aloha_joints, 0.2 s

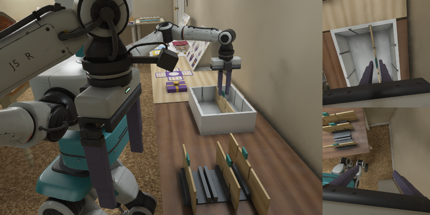R joints -5 113 42 109 126 -112 37, 307 -371 306, 0 0 -100, 0 -100 0, 128. L joints 122 63 -122 85 104 -88 124, 480 434 118, 0 0 -100, 96 28 0, 22. Torso joints 284. Base. Camera 460 -678 592, -23 86 -45, 97 23 -5
[2.122, 1.099, -2.124, 1.489, 1.816, -1.537, 2.169, 0.18, -0.096, 1.974, 0.730, 1.907, 2.203, -1.961, 0.638, 1.00, 0.284, 0.000, 0.000, 0.000]

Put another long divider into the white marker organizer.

[2.148, 1.054, -2.071, 1.488, 1.844, -1.605, 2.064, 0.27, -0.096, 1.974, 0.730, 1.906, 2.203, -1.960, 0.637, 1.00, 0.284, 0.000, 0.000, 0.000]
